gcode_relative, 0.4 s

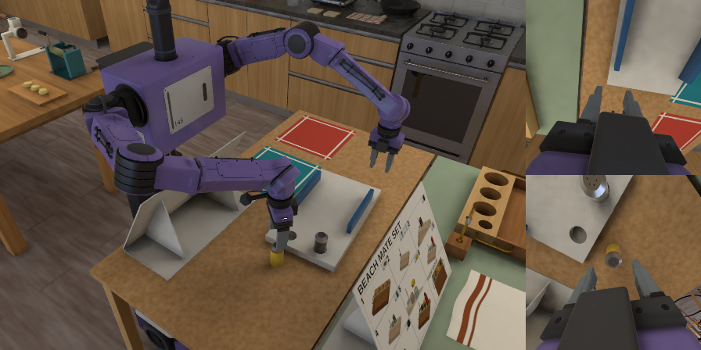R 513 -108 918, -1 0 -100, 72 -69 0, 66. L 638 311 952, 0 0 -100, -100 -4 0, 40. Base. Camera 907 -772 1724, -44 66 -61, 83 56 0

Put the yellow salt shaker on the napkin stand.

T1 G91 G1 X-0.9 Y-0.3 Z-20.1 A0.0 B0.0 C0.2 S66.1
